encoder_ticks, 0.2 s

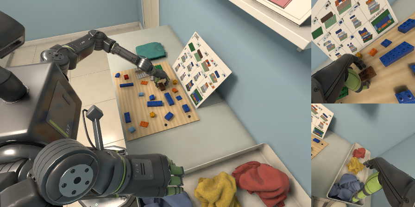R joints 3 124 27 128 -74 64 -128, 370 -261 414, 0 0 -100, 100 0 0, 96, tips 15 -12 123, 21 106 124, 4 106 125, -13 107 122, -28 104 102. L joints 59 66 -84 96 40 -45 62, 515 378 35, 1 0 -100, -98 -18 0, 43, tips 15 -17 124, 24 -75 125, 6 -76 125, -10 -40 66, -22 -39 59. Torso joints 436. Base. Camera 377 -349 820, 7 59 -80, 99 -16 -3
2079,3464,2355,3507,1208,2774,596,96,15,-12,123,21,106,124,4,106,125,-13,107,122,-28,104,102,2714,2801,1098,3139,2500,1532,2755,43,15,-17,124,24,-75,125,6,-76,125,-10,-40,66,-22,-39,59,436,0,0,2048

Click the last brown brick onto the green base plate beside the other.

2079,3464,2355,3507,1208,2774,597,96,15,-12,123,21,106,124,4,106,125,-13,107,122,-28,104,102,2707,2798,1098,3135,2492,1534,2765,43,15,-18,124,24,-75,125,6,-75,125,-10,-40,65,-21,-39,60,436,0,0,2048
